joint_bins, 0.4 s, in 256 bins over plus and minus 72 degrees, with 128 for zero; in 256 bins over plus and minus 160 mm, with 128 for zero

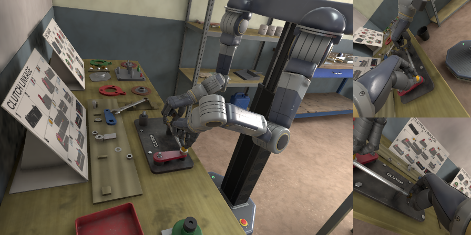R joints -16 -1 -32 102 -44 -65 55, 433 0 45, 33 0 -94, 94 -3 33, 7, tips 15 29 124, 16 57 124, 7 44 71, -10 40 62, -21 39 56. L joints 34 28 -27 87 54 -109 -81, 434 184 71, 1 -2 -100, 2 100 -2, 0, tips 15 -41 123, 24 -55 126, 6 -53 122, -10 -41 60, -22 -41 54. Torso joints 659. Base. Camera 743 694 527, -38 -77 -51, -92 36 15

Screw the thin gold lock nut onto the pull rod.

130 148 133 125 164 100 110 0 128 129 128 128 128 128 128 128 126 128 128 126 128 128 127 128 128 128 128 128 128 128 1 128 128 128 128 128 128 128 128 128 128 128 128 128 128 128 128 128 128 128
